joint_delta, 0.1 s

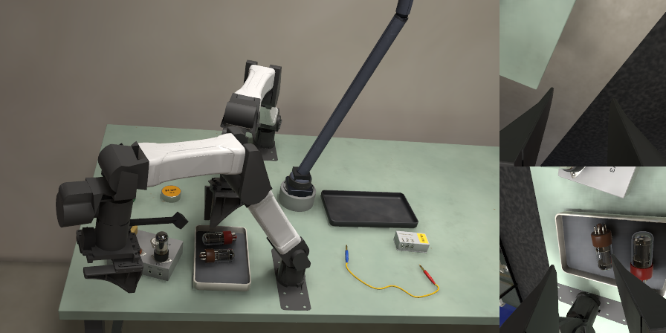R joints 72 47 43 65 84 -115, 258 245 126, 2 43 -90, 15 -89 -42, 60. L joints -23 33 54 86 90 -6, 419 458 155, 13 5 -99, -29 96 1, 62. Camera 341 1221 931, -13 -82 -55, -99 8 11

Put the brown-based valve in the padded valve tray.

done
